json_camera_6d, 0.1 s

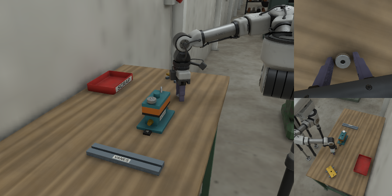R 139 -9 988, 2 90 43, 12 43 -90, 43. Base. Camera 1316, -2 -90 -43
{"arm": {"position": [0.139, -0.009, 0.988], "rotation": [0.993, -0.068, 0.096, 0.116, 0.425, -0.897], "gripper": 0.043}, "base": [0.000, 0.000, 0.000]}

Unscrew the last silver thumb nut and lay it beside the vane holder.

{"arm": {"position": [0.138, -0.031, 0.976], "rotation": [1.000, -0.027, 0.011, 0.022, 0.430, -0.903], "gripper": 0.040}, "base": [0.000, 0.000, 0.000]}
